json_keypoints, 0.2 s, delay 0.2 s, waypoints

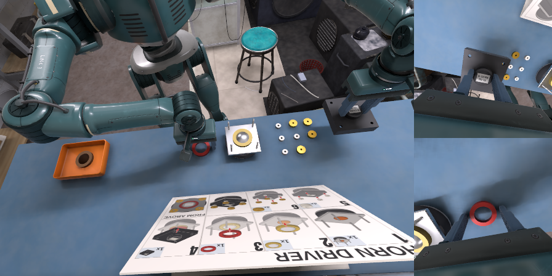R 430 -36 16, 1 -1 -100, -36 -93 1, 72. L 571 342 130, -1 0 -100, -35 -94 0, 41. Base. Camera 705 -56 587, -45 8 -89, 41 90 -13
{"right": {"points": [429.8, -35.3, 135.5, 447.1, 6.3, 15.2, 413.9, -79.2, 15.9]}, "left": {"points": [571.5, 342.1, 250.0, 560.1, 313.9, 130.0, 581.3, 370.8, 129.9]}, "base": [0.0, 0.0, 0.000]}

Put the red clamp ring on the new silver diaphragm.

{"right": {"points": [429.8, -35.4, 136.4, 442.7, -5.2, 16.2, 418.4, -67.6, 16.6]}, "left": {"points": [570.8, 342.9, 249.9, 562.4, 321.6, 129.9, 578.6, 363.6, 129.8]}, "base": [-0.5, -0.2, 0.000]}
